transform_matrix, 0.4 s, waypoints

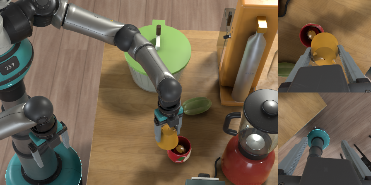R 397 -68 282, 0 0 -100, 0 -100 0, 80. L 518 279 145, 7 -3 -100, -29 -96 1, 60. Camera 995 -283 1418, -43 39 -82, 67 74 0
right matrix: 1.000 0.000 0.001 0.397 0.000 -1.000 0.000 -0.068 0.001 0.000 -1.000 0.282; gripper: 0.080
left matrix: 0.953 -0.292 0.073 0.518 -0.291 -0.956 -0.029 0.279 0.079 0.007 -0.997 0.145; gripper: 0.060

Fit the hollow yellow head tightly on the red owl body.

right matrix: 1.000 0.000 0.000 0.397 0.000 -1.000 0.000 -0.068 0.000 0.000 -1.000 0.282
left matrix: 0.952 -0.293 0.082 0.549 -0.292 -0.956 -0.021 0.309 0.085 -0.004 -0.996 0.143; gripper: 0.058
